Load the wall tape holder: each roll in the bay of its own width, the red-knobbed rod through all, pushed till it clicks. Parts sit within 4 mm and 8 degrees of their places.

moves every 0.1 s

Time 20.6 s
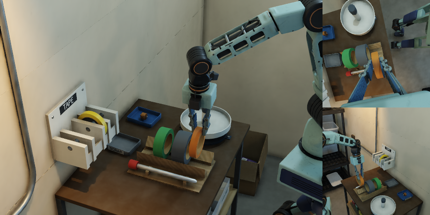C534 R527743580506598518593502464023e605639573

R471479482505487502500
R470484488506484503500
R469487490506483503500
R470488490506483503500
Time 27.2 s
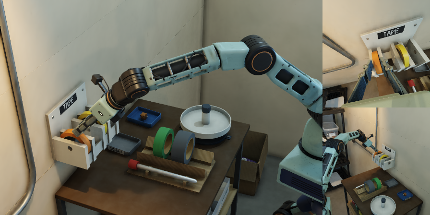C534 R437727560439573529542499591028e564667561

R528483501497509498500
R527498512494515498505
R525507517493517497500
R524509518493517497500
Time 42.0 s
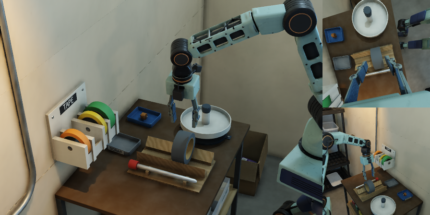C534 R517746595506599516592501461063e594643574

R503501500
hold
hold
hold
R500508502
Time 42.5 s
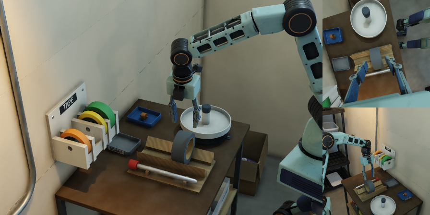C534 R517746595507599516592500460063e593643575

R501516504
R502524506
R501527506
R501526505
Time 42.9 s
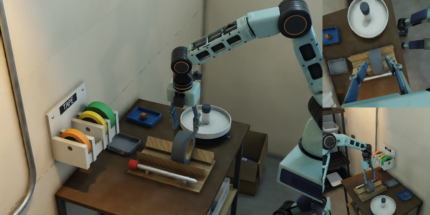C534 R518756598507598516592499460063e590645575

R501521503
R502515502
R501511502
R500505501
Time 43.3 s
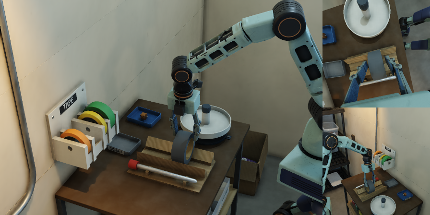C534 R518763599507599516592500460063e587647575

hold
hold
R500500500500500500460
R500500500500500500460
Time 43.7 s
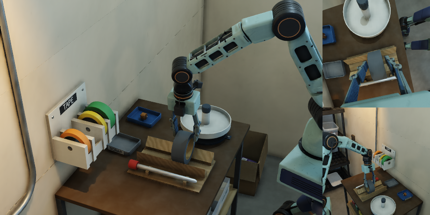C534 R518763599507599516592500460059e587647575

R500500500500500500460
R500500500500500500460
R500500500500500500490
R500500500500500500490
R500500500500500500490
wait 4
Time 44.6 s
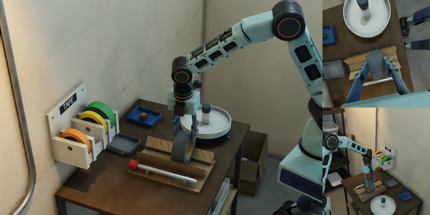C534 R518763599507599516592500460047e587647575

R500490500
R500479499
R497467493501500501500
R492461488501498501500
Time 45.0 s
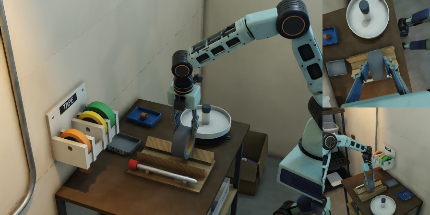C534 R518755598507598516592500460047e590645575

R486465485503491501500
R481475486506486502500
R478481486507483503500
R478482487507483503500
